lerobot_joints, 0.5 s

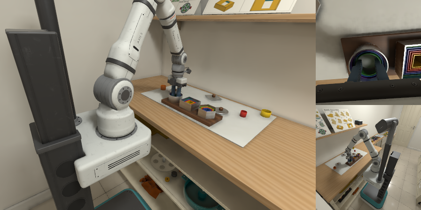R joints -13 25 119 0 36 12, 500 101 56, 0 0 -100, 2 -100 0, 29. Torso joints 502. Base. Camera -187 -531 433, 59 68 -43, 77 -64 4
{"j1.pos": -13.0, "j2.pos": 25.3, "j3.pos": 118.9, "j4.pos": -0.2, "j5.pos": 35.9, "j6.pos": 12.2, "grip.pos": 26, "t1.pos": 501.9, "forward.pos": 0.0, "left.pos": 0.0, "turn_left.pos": 0.0}

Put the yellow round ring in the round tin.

{"j1.pos": -12.9, "j2.pos": 24.7, "j3.pos": 118.9, "j4.pos": -0.2, "j5.pos": 36.5, "j6.pos": 12.2, "grip.pos": 0, "t1.pos": 501.8, "forward.pos": 0.0, "left.pos": 0.0, "turn_left.pos": 0.0}
